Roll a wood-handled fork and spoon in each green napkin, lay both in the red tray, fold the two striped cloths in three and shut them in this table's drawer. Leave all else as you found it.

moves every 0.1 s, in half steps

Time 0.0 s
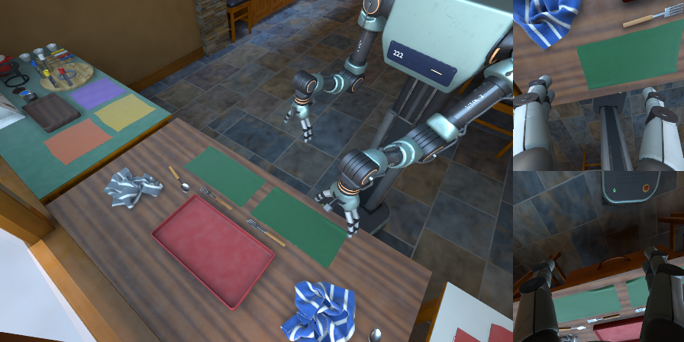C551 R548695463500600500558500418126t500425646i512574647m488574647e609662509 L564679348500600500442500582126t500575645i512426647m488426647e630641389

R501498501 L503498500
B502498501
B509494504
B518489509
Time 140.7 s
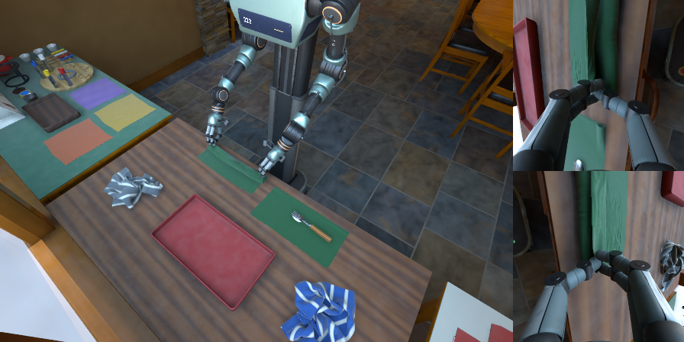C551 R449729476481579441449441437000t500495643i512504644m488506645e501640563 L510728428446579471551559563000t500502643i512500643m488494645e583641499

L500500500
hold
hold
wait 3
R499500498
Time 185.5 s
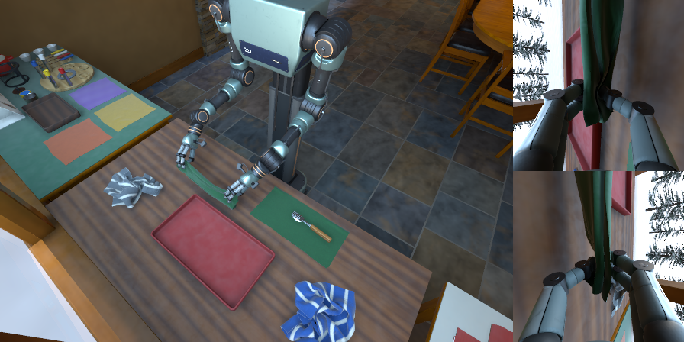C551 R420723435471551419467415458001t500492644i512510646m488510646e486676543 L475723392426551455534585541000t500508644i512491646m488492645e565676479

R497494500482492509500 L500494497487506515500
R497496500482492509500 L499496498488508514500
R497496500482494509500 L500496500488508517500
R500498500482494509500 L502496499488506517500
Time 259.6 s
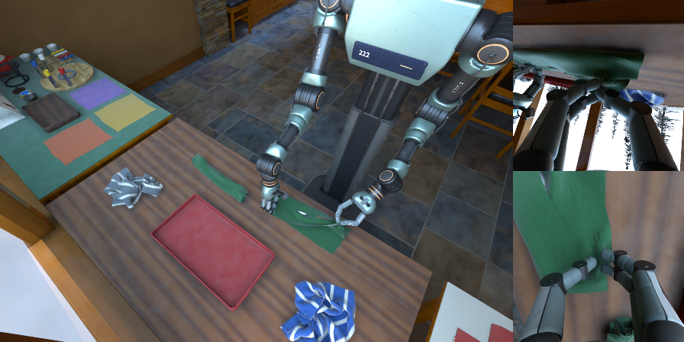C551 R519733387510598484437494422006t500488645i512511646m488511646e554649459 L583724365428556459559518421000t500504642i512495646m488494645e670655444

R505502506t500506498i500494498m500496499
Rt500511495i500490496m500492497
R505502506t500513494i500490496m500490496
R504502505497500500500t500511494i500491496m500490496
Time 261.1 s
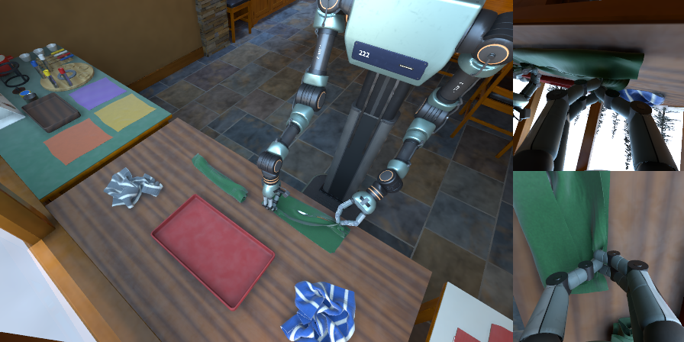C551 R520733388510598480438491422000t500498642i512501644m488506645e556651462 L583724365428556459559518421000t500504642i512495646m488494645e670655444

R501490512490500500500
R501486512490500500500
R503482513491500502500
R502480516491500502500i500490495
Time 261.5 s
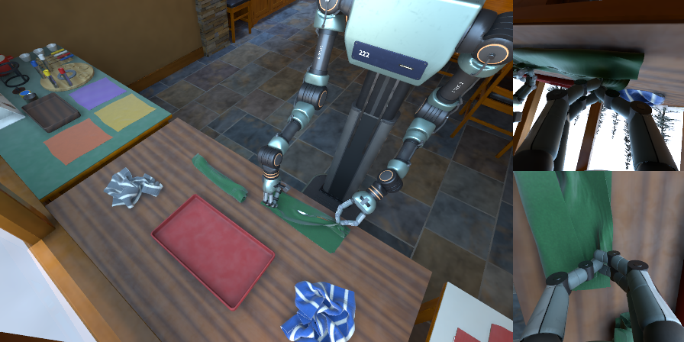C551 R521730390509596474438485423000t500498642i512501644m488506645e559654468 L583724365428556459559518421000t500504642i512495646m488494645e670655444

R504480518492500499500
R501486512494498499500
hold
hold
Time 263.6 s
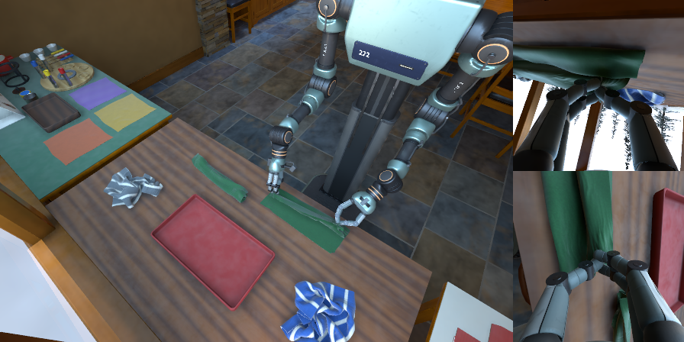C551 R522724401492584446445451432000t500498642i512501644m488505645e575659495 L583723364428556459559518421000t500504642i512495646m488494645e669655444

R509500521483500514500 L502498503
R509500521483500514500
R508500519483500514500
R509500518484498512500 L504498502
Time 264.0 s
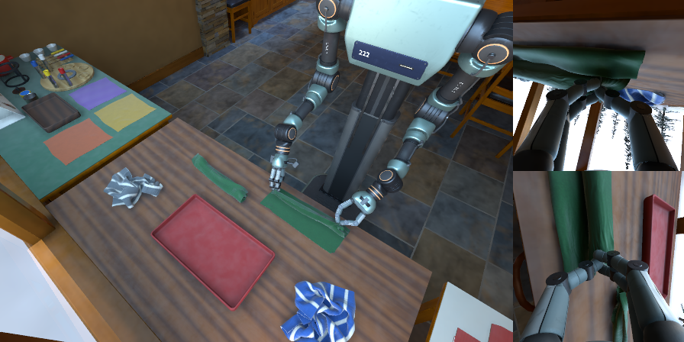C551 R524724405485576436451438438000t500498642i512501644m488505645e580658503 L583723365428556459559518421000t500504642i512494646m488494645e669655444

R510500515485498510500
R510500515489500509500 L504500502
R510504515491500507500 L502500503
R511504514491500507500 L504502505
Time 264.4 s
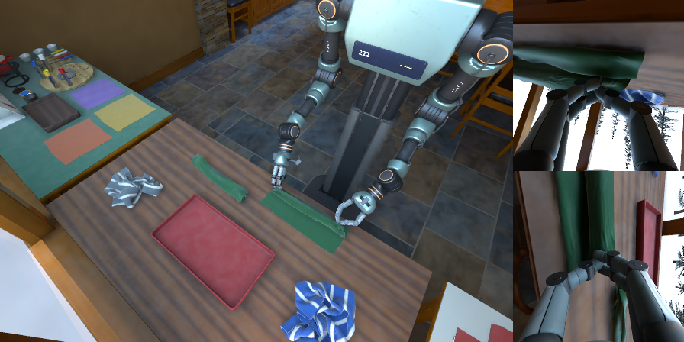C551 R525725408480567429456429445000t500498642i512501644m488505645e583656508 L583724365428556459559518421000t500504642i512494646m488494645e670655444

R511506514491500507500 L505500506
R510508515491500507500 L507502505
R508510514489500509500 L507502505
R508510514491500507500 L507502505
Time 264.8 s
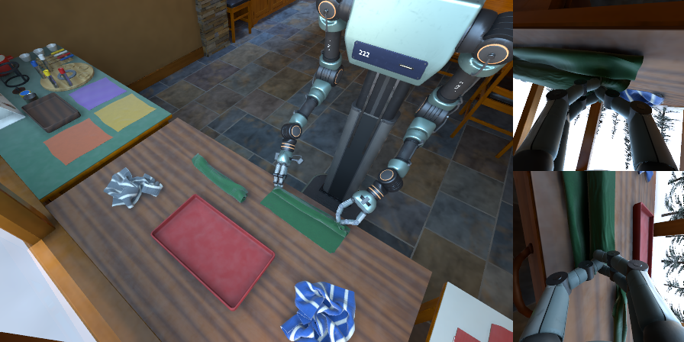C551 R527726411477561424460423450000t500498642i512501644m488505645e585655511 L584724366428556459559518421000t500504642i512494646m488494645e670655445

R505504509
hold
hold
hold
R498494497 L496494495
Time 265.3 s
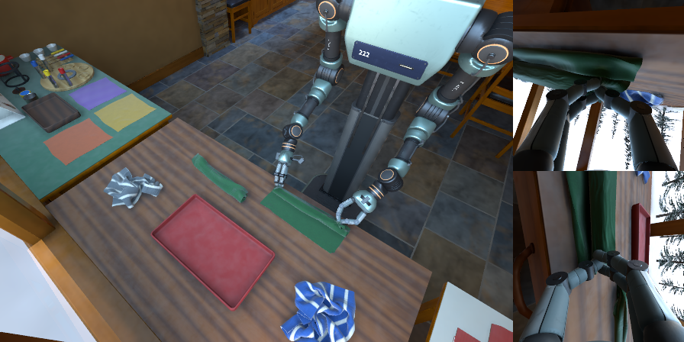C551 R528727412476559423461421452000t500498642i512501644m488505645e585655512 L584724367428556459559518421000t500504642i512494646m488494645e670655445

R496490495503500498500 L493490491502500499500
R494488492505500496500 L492488486503500498500
R490488490508502497500 L490490485503500498500
R489490489506500498500 L489494483503500498500
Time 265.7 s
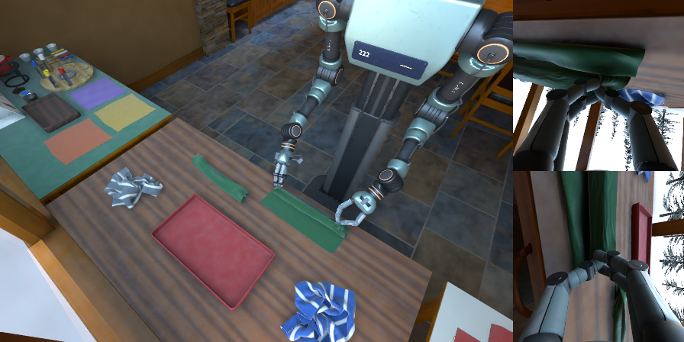C551 R527726410477562425460424450000t500498642i512501644m488505645e585655511 L583723364428558460559519421000t500504642i512494646m488494645e669655444

R489490486505500496500 L488494481
R489494486508500494500 L486498483505500496500
R486494483511500491500 L485500481506500495500
R485494481511500491500 L486502478508500494500
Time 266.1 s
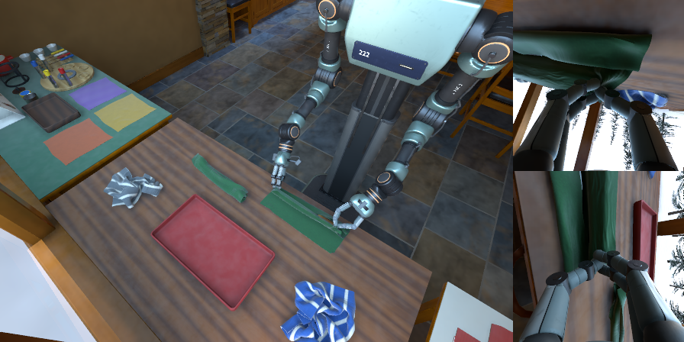C551 R525724408479565427458427446000t500498642i512501644m488505645e582657508 L580722361430560462559520422000t500504643i512494646m488494645e666656440

R485496481511500491500 L484502477505500493500
R490496487 L490502485503500495500
L496500495
hold
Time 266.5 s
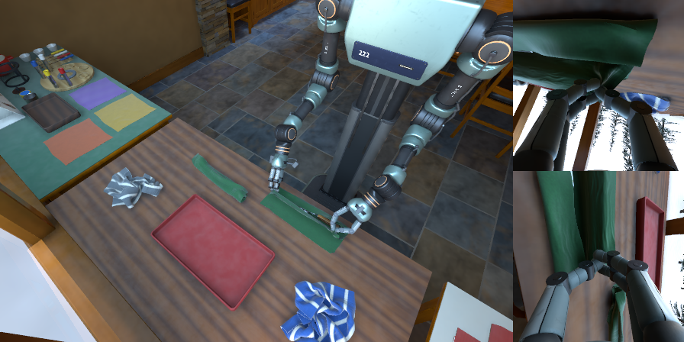C551 R522724404482571431454432442000t500498642i512501644m488505645e579658504 L577723357432564464560520422000t500504643i512494646m488494645e664657436

hold
hold
hold
R502498506497500502500 L505494503498500501500
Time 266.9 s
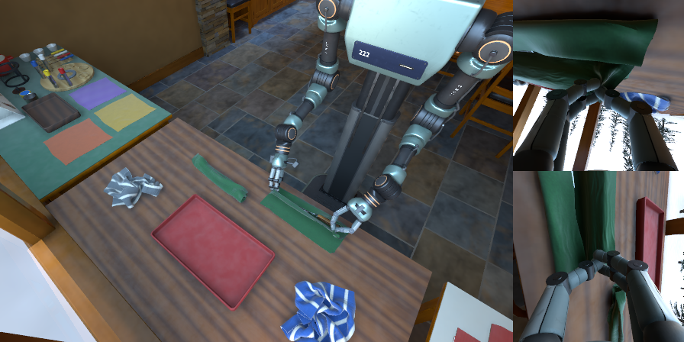C551 R522724405482571431454432442000t500498642i512501644m488505645e579658504 L577723358432564464560520422000t500504643i512494646m488494645e664657436

R506494511494500505500 L510490510497500505500
R510494515491500507500 L513488513495498507500
R510494515489502509500 L514488515494498505500
R510496515489500509500 L511490514494500505500
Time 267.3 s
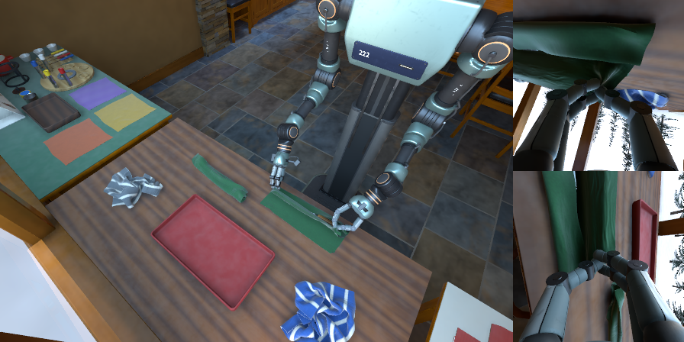C551 R523723406480567428457428446000t500498642i512501644m488505645e582657507 L579722359430561462560520422000t500504643i512494646m488494645e666657440

R508496514491500507500 L512496516495500504500
R508500514491500507500 L513498513495500504500
R510502513489500509500 L514498515495500504500
R511504514489500509500 L515498516495500504500
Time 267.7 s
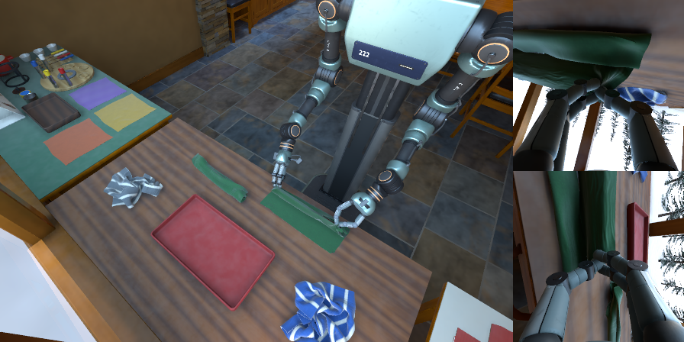C551 R525723408476560424460422451000t500498642i512501644m488505645e584656511 L581721362429558460559519422000t500504643i512494646m488494645e668656443

R511506514489500509500 L515500516495500504500
R511506514489500509500 L515502516
R510508515490500510500 L514502515496500501500
R508508514492502509500 L513502513496500501500
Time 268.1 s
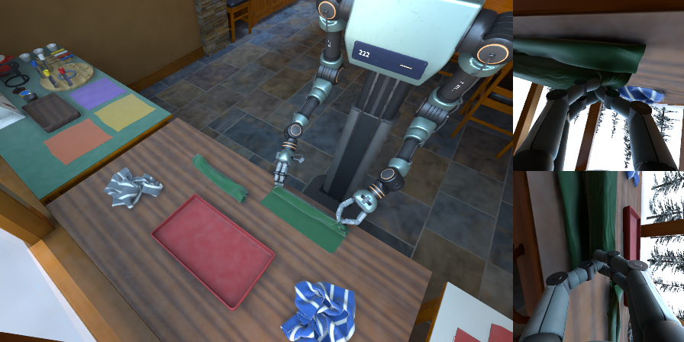C551 R528725411473552419466416457000t500498642i512501644m488505645e586655513 L584721365427555459559518421000t500504642i512494646m488494645e670655445

R507508512494502505500 L511504514497500502500
R509508511495500504500 L511506511
R507510512495500504500 L511508511498500501500
R507512512494500505500 L510510510
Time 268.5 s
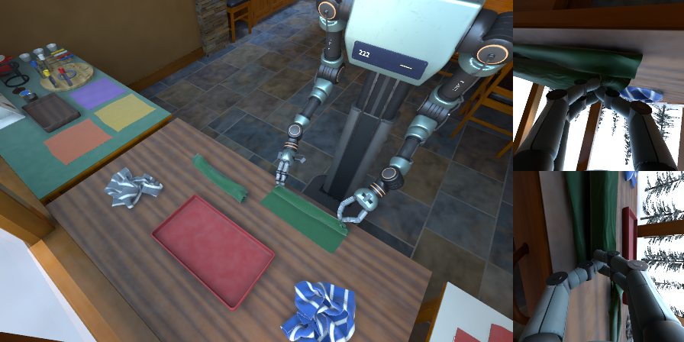C551 R529727413471548417469413461000t500498642i512501644m488505645e587654514 L585722368427554458558518421000t500504642i512494646m488494645e672654447

R506510511 L510512510498500501500
R503506508497500502500
hold
hold
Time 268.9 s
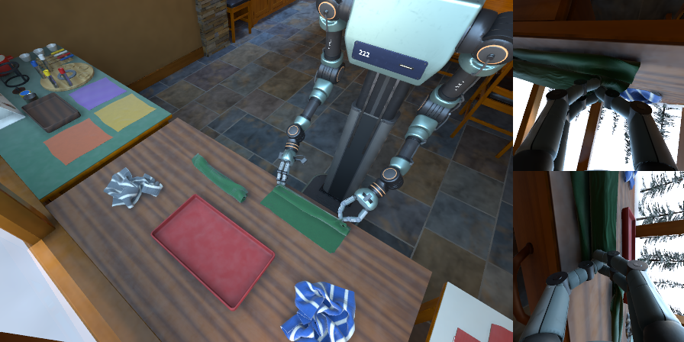C551 R530728415470545416470412463000t500498642i512501644m488505645e586654514 L586724369426553458558518421000t500504643i512494646m488494645e673654447

hold
hold
R500498500502500499500t500511494i500492496m500489495 L501500502t500488494i500512494m500512495
R500496500505500496500t500502499i500500499m500496499 L501502502t500496498i500504497m500504498
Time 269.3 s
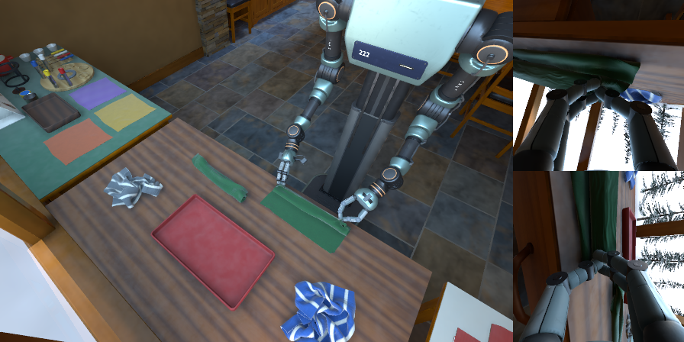C551 R530728415471546416470412463000t500498642i512501644m488505645e586654514 L586724369426553458558518421000t500504643i512494646m488494645e673654447

R498496501505500496500t500492502i500509502m500505501 Lt500507502i500496500m500496501
R500496503505502496500t500489504i500511503m500507502 L503500500t500510503i500493501m500493502
R501494502505500496500t500485504i500512503m500511502 Lt500514503i500490501m500490502
R503492500506500495500m500508501 L502500503t500509502i500492501m500492501
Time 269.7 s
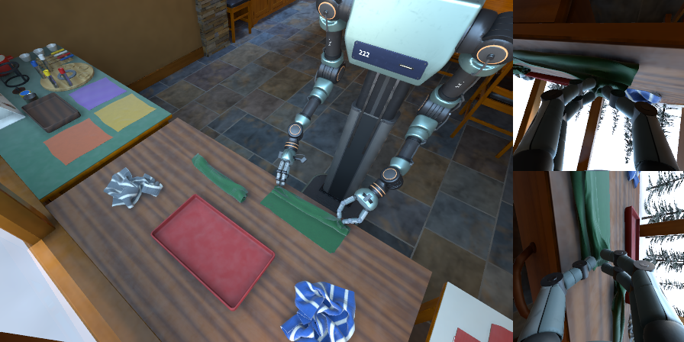C551 R530728415472550418467415459009t500486646i512512646m488513647e587654515 L587725369426553458558518421012t500515646i512486647m488486647e673654447

R507492505506500495500t500495500m500504500 L506498508502500499500i500496500m500496500
R509492511506500495500t500499500i500502500 L513496513505500496500t500501500
R514490517506498495500t500501500 L518494519505500496500
R519488521507498492500t500501500 L521494524505500496500
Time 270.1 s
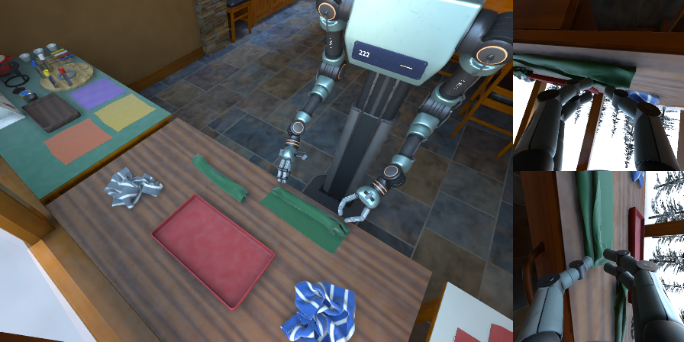C551 R532726417474555421464418455015t500483646i512515647m488515647e589653517 L589724372428556459559518421016t500518646i512484646m488484647e674653450

R520488520507498492500 L520494522505500496500
R518490516507498492500 L516494518508498497500t500499500
R513492510507498492500 L511494511516492500500
R511494507507498492500t500502500i500499500m500499500 L507496509524486504500
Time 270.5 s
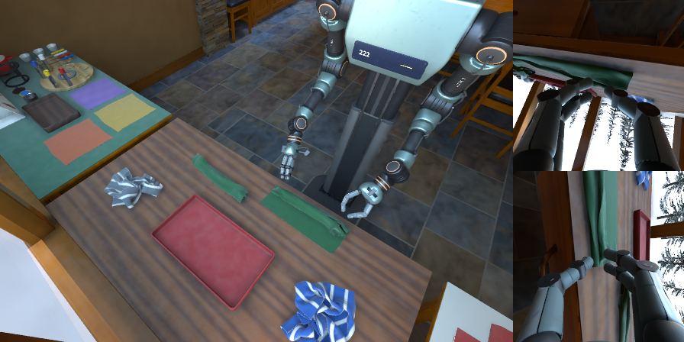C551 R535725420478559423461422451014t500484646i512515647m488515647e591651520 L592723375429559461561522424016t500517646i512484646m488484647e676651453

R508496504508498491500t500501500 L503496508529482505500t500499500i500501500m500501500
R510494503508498491500 L501496507529480505500i500501500
R508494501507498492500 L501496507529480505500t500495498i500503499m500503499
R511494501507498492500t500501500 L499496508529482505500t500499500i500501500m500502500
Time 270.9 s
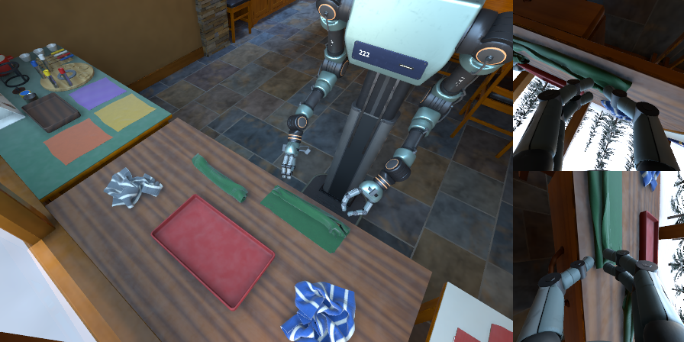C551 R538724421483565426457428446012t500485646i512514647m488514647e591651520 L593723377432565465570541441012t500514645i512486646m488486646e676650454

R512496499508498491500i500499500m500499500 L499496508532482505500t500497499i500502500
R513496497508498491500 L497494510531482507500t500500501
R513496495507498492500i500499500 L496496508531480507500t500497499m500502499
R513496495507498492500t500501500 L495496509529480505500t500501500i500499500m500500501
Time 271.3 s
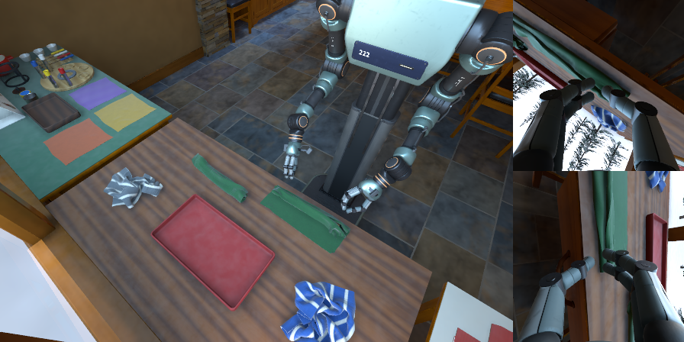C551 R540723421488570430453434442010t500486646i512513647m488513646e592651519 L592722379434569471574555461009t500513645i512487646m488487646e675650454

R512496493508498491500i500499500m500499500 L492496509529482505500t500501500i500501500m500501500
R512496493508498491500 L492496509529482505500i500499500m500499500
R512498493508498491500i500499500 L492498509529482505500t500497499i500502499m500502499
R512498493507498492500 L492498509529482505500t500501500i500499500m500501500
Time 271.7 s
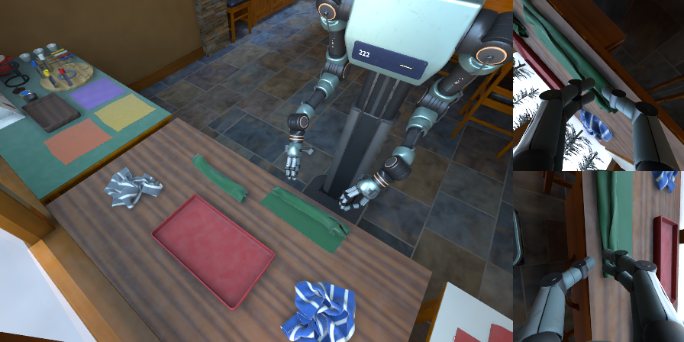C551 R543723419494575434450440437009t500487646i512513647m488512646e593652516 L591722381435572477576563484009t500513645i512487646m488487646e673651454

R508498494503500495500 L495498507518488504500t500496499i500503499m500504499
L497498502507496502500t500493497i500506498m500507498
Lt500489496i500509497m500509497
Lt500503501i500499501m500498501
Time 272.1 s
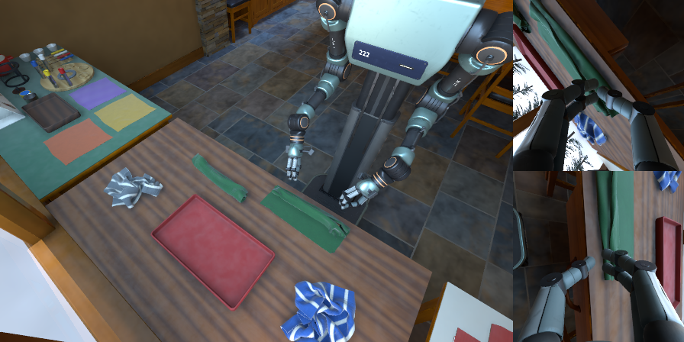C551 R544723419495575434449442437009t500487646i512512647m488512646e594652515 L590722382435573479576565490000t500505642i512493644m488494644e672651454

Lt500506503
hold
R500500500 Lm500497501
hold
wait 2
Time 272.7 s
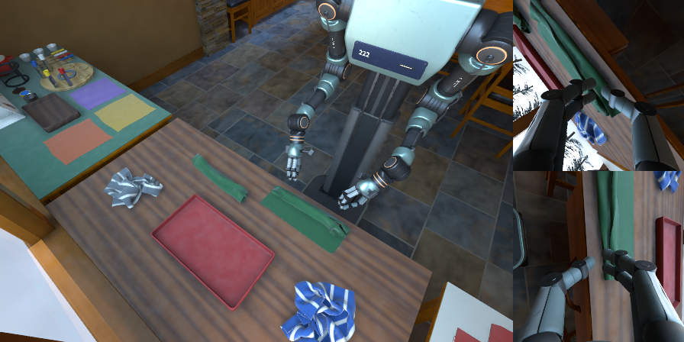C551 R543723418495575434449442437009t500487646i512512647m488512646e593652515 L590722382435573479576565490007t500512645i512489646m488488646e672651454

R503500498502498496500t500501500i500499500m500499500 L502502499513492500500
R503500495505498493500m500499500 L502504496524484499500
R502502493505498491500t500504498i500497499m500497499 L501506492530480499500t500497499i500502499m500503499
R502504493505498491500t500501500i500499500m500501500 L499508493532478498500t500499500i500501500m500501500
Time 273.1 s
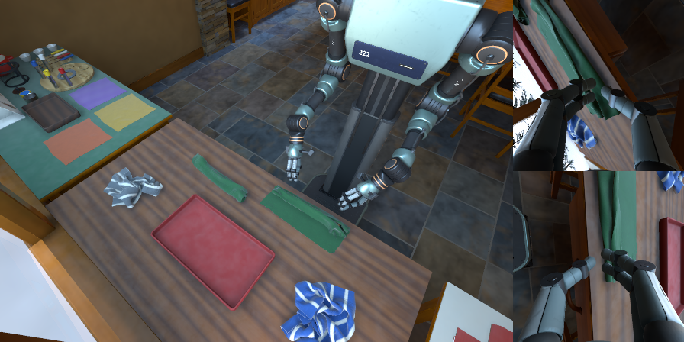C551 R544724418498577436447445435006t500488645i512511646m488511646e592653513 L590723381437576483576565506007t500512645i512489646m488489646e672652451

R502506493505496491500t500503499i500498499m500498499 L501508494533478500500t500497499i500502500m500502499
R502506493504496492500t500500501i500500501m500499501 L499508496530480499500t500500501i500501501m500500501
R501506492504498492500t500502499i500498499m500498499 L499510496530480499500t500498499i500501499m500502499
R502508493507498492500t500506497i500494498m500495498 L498512497530480499500t500501500i500499500m500499500
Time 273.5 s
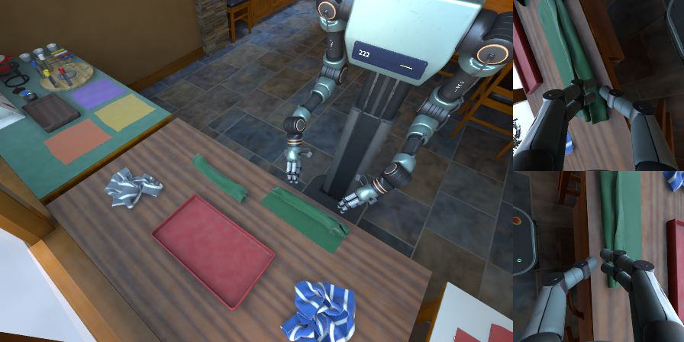C551 R545725416505579439446451432003t500490645i512510646m488510646e589654511 L590725380439579491574560531003t500510645i512490646m488490646e671655445

R501510489505498493500t500499500i500499500m500500501 L498512497528478501500t500501500i500500501m500500501
R503514488505498493500i500501501m500501501 L496516498526476497500i500500501m500499501
R503518488503500495500t500496502 L495518497525474496500
R500520487503500495500 L493518498523474497500
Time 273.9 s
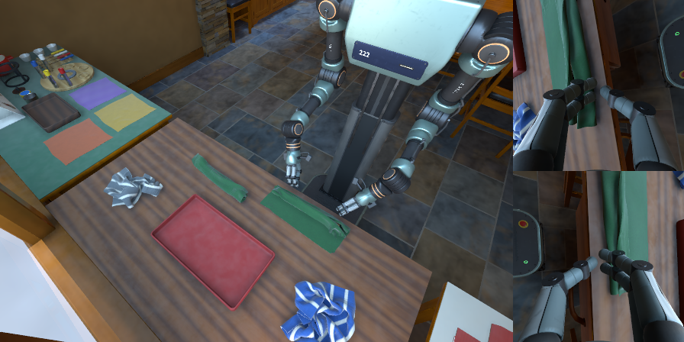C551 R545728414509581442444455430002t500490645i512508646m488509646e586656507 L589728379441581496568552551004t500511645i512490647m488490647e670656441

R499518488503500495500i500501500 L493514498523474497500
R496512488505498496500 L494510499523476497500
R494504489 L495504497514484499500
R494500489502500499500 L495502494
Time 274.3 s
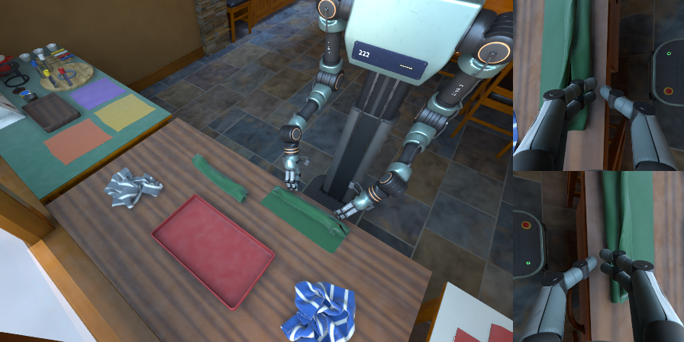C551 R544731411511582444444459428004t500489645i512510646m488510646e583657503 L588731379443582499558541570004t500511645i512490647m488490647e667657438

R495498491 L494500492
R494498492 L494498492
R493498491 L493498491
R490498490 L493498491
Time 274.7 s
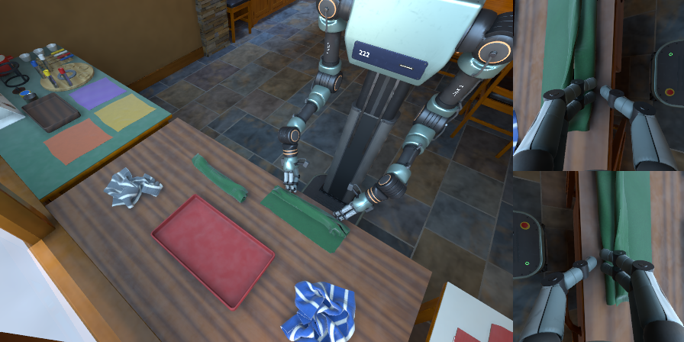C551 R543731409512582444443460428004t500489645i512510646m488510646e582657501 L586731377443582499557541571004t500511645i512490647m488490647e666657436

R491498489 L491498489
R493500491 L490498487
R493500491 L489498486
R490498487 L489498486
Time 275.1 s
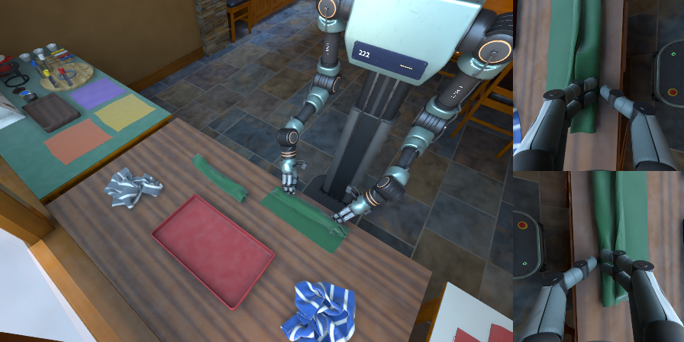C551 R541732407512582444443460428004t500489645i512510646m488510646e580658499 L584731374443582499557541571004t500511645i512490647m488490647e664658433

R490498487 L488498484
R491498489 L489498486
R495498494 L494498492
L498498497
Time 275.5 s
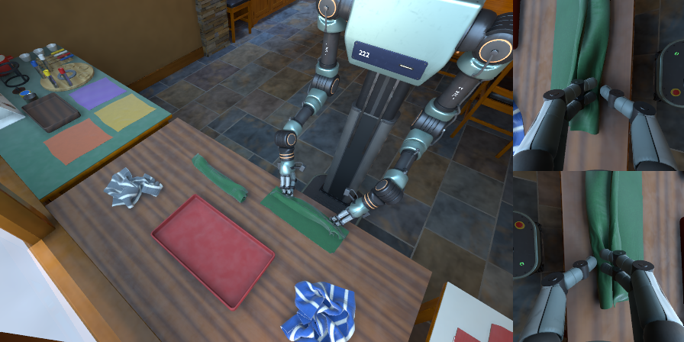C551 R539731404512582444443460428004t500489645i512510646m488510646e578658497 L581731371443582499557541571004t500511645i512490647m488490647e662658431

R501498502
hold
hold
hold
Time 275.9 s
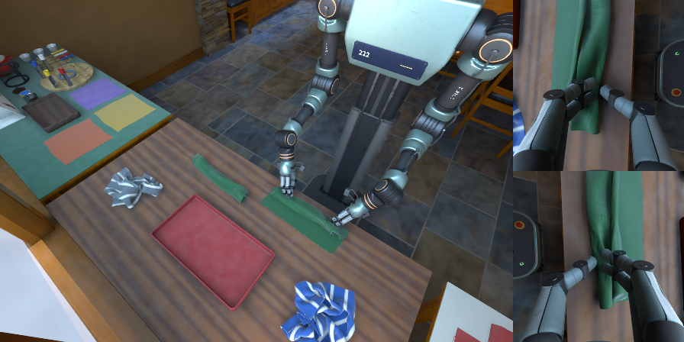C551 R539731404512582444443460428004t500489645i512510646m488510646e578658497 L581731371443582499557541571004t500511645i512490647m488490647e662658431

R505492506i500501500m500501500 L505492506i500499500
R507484512t500499500 L510484510t500501501m500499500
R507478512 L510478510
R501474507t500496500i500504500m500504500 L508476504500500497500t500504500i500496500m500496500
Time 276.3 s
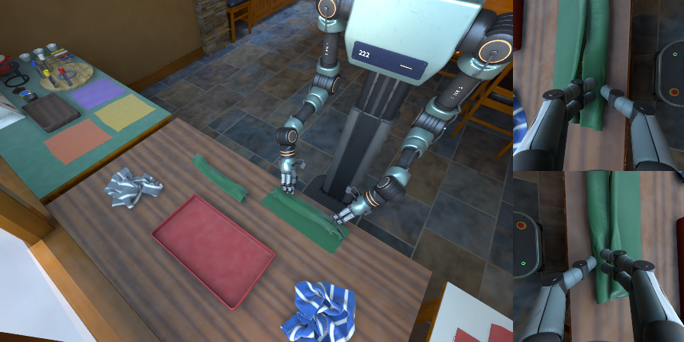C551 R540728406512582444443460428005t500488645i512511646m488511646e579658498 L583728372443582499557541571006t500512646i512489647m488489647e663658433

R482468499514502499500 L497468487505498486500m500497500
R460460491528506501500t500496500i500505500m500505500 L486462465509496475500m500497500
R438458480537508502500t500496500i500504500m500504500 L477460444511494469500t500504500i500496500m500496500
R426470474538508500500t500496500i500504500m500504500 L471468431511494466500t500504500i500496500m500496500
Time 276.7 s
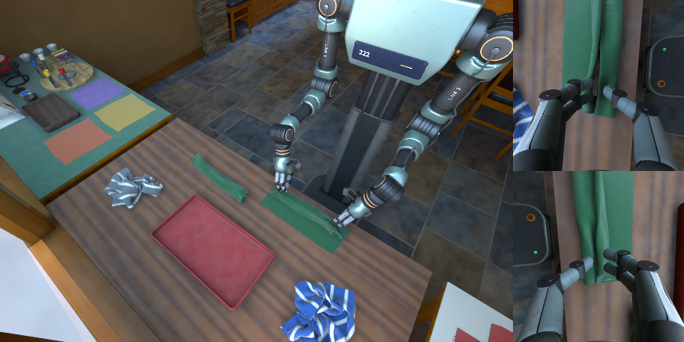C551 R531721404509591461440474424015t500483645i512516646m488516646e575659491 L580721364458591502561526575015t500516645i512485647m488485647e656658427

R423488466537506499500t500496500i500504500m500504500 L467486425510494467500t500504500i500495500m500495500
R427508465533504500500t500496500i500504500m500504500 L464506424508496468500t500503500
R437522468531502501500i500504500m500504500 L464524431507498469500t500504500i500496500m500496500
R451532473530502502500t500498500 L470532445505498471500
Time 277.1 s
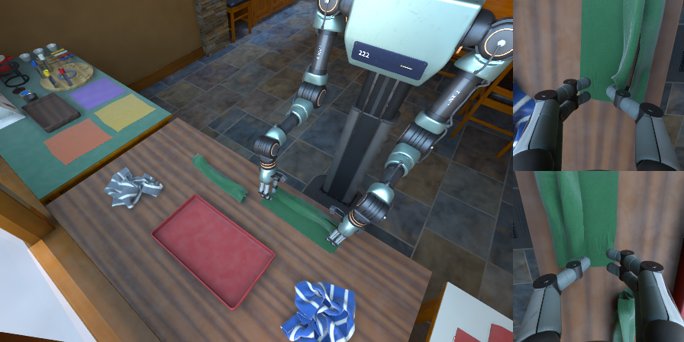C551 R516724397509598483438492422024t500479645i512520646m488520646e559655473 L573724349479598507563507578024t500521645i512480647m488480647e639654407

R474538483521502504500 L484538470501498479500
R492538493512500506500 L495538491496498488500
R504524502504500505500 L504524505
L504506505
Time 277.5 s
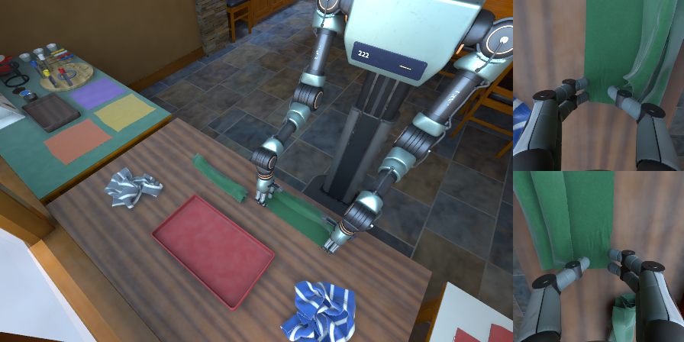C551 R514731395506599491438497422026t500478645i512521646m488521646e554652464 L572730347487599506562503578026t500522645i512479647m488479647e632650399

hold
hold
hold
hold
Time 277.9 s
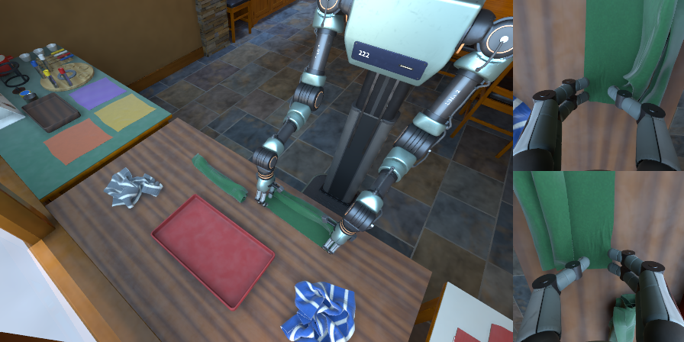C551 R514731395506599491438497422026t500478645i512521646m488521646e555652464 L572731346487599506562504578026t500522645i512479647m488479647e632650399

R504502502 L502502503
R505506503 L502506503
R505508503 L502508503
R504508502 L501506502
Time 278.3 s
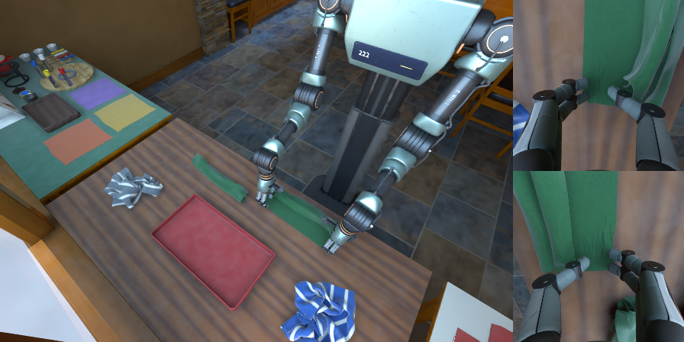C551 R514732396506599491438497422026t500478645i512521646m488521646e555652464 L572732347487599506562504578026t500522645i512479647m488479647e632650399

R503506500 L501506502
R501506502 L501506502
R501504502 L501504502
R501504502 Li500501500m500501500
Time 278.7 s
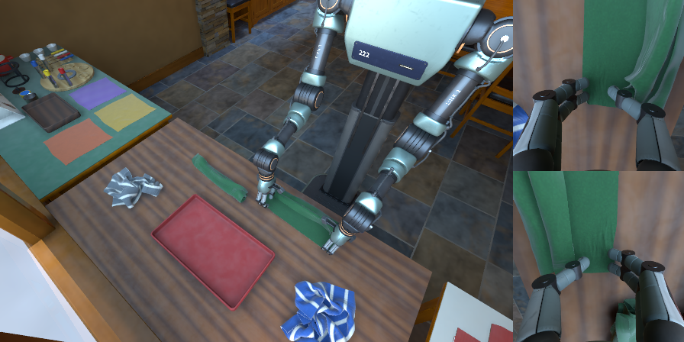C551 R514733396506599491438497422026t500478645i512521646m488521646e554652464 L572733347487599506562504578026t500522645i512479647m488479647e631649398

Rt500504499i500497499m500497499 L502504503t500496499i500504499m500503499
Rt500509497i500493498m500494498 Lt500493498i500506498m500506498
R501504502t500515495i500489497m500489497 Lt500488496i500509497m500510497
Rt500517493i500487496m500487496 Lt500485494i500512496m500513496
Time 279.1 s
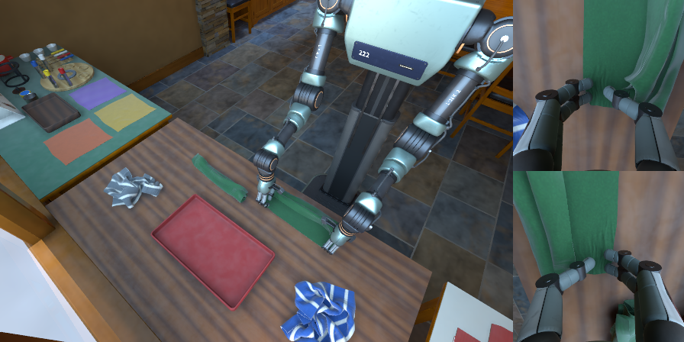C551 R514734395506599491438497422008t500489642i512513644m488514644e554651463 L572734347487599506562504578011t500514643i512486645m488486644e631649398

Rt500512495i500490497m500489497 Lt500489496i500509497m500509497
R504498505t500505499i500494499m500494499 L504498505t500498500i500503500m500503500
R504498505t500497504i500501502m500501502 L504498505t500503503i500499502m500499502
R504498505t500493505i500504503m500504503 L504498505501500502500t500506504i500497503m500497503
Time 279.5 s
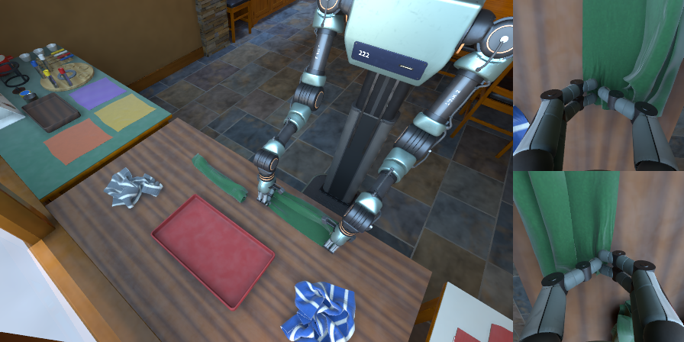C551 R515734396506599491438497422000t500495641i512508644m488508643e555652464 L572734347487599506562504578001t500509642i512491644m488491644e632650399

Rt500492504i500505502 L504498505t500505503i500497502m500497502
R502500503t500492503i500505502m500505503 L504500505t500505502i500496501m500496502
R504500505t500493503i500505502m500506503 Lt500505502i500496501m500495502
Rt500495502i500503501 L504502505t500503502i500498501m500496502
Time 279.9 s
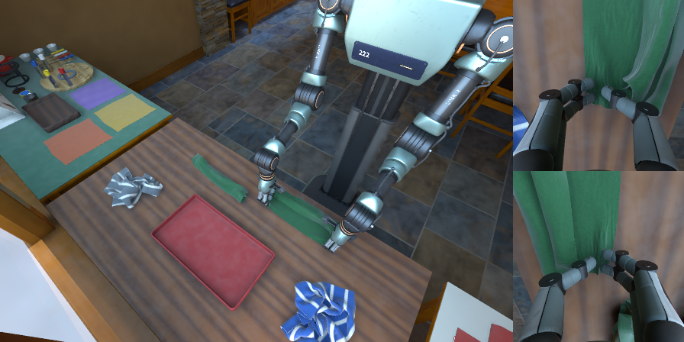C551 R515733396506599491438496422007t500488644i512513646m488511645e555652464 L573733347486599506562504578008t500513644i512487646m488489645e632650399

R505502506t500496502m500505502 Lt500503502i500499501
Rt500497501m500503501 L505502506t500500501i500501500m500499501
R505504506t500502500i500497499m500499500 Lt500495498i500506498m500503499
Rt500506498i500494498m500496499 L505504506t500491496i500509497m500507498
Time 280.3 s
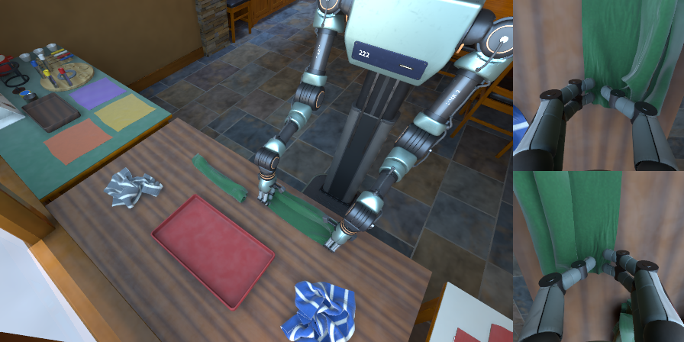C551 R515733397506599490438496422008t500488644i512513646m488512645e556652465 L573733348486599506562504578005t500511644i512489646m488489645e633650400

R505504506t500511495i500490496m500492497 L505504506t500490495i500509496m500509497
R505504506499500498500t500515492i500487495m500488495 L505502506t500491496i500508497m500508498
Rt500512494 L503500508t500493498i500506498m500506499
R504500505m500492497 L503500508501500502500t500494498i500505499m500505499
